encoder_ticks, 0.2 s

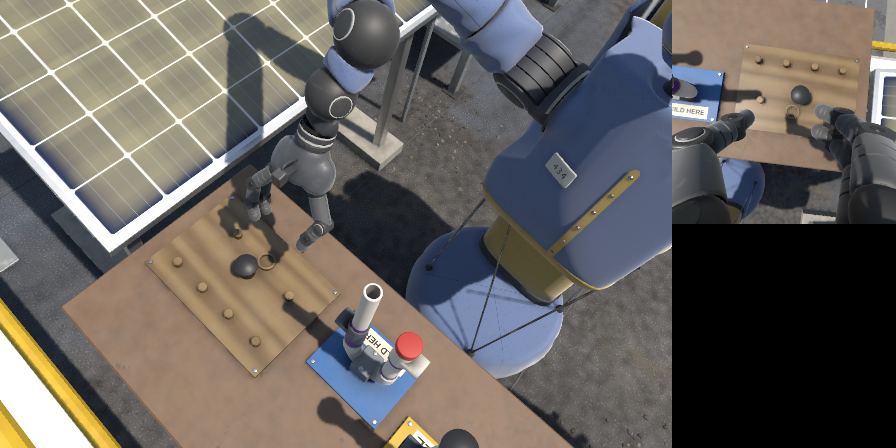R joints 144 52 -121 124 -70 12 -121, 699 -278 154, 41 9 -91, 20 -98 -1, 78, tips 0 -51 176, 15 49 178, -15 50 178. Torso joints 462. Base. Camera 946 71 939, -36 -33 -87, -77 63 8
3681,2642,677,3461,1254,2189,675,78,0,-51,176,15,49,178,-15,50,178,462,0,0,2048

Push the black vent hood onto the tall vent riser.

3645,2607,650,3389,1229,2248,627,78,0,-51,176,15,49,178,-15,50,178,462,0,0,2048
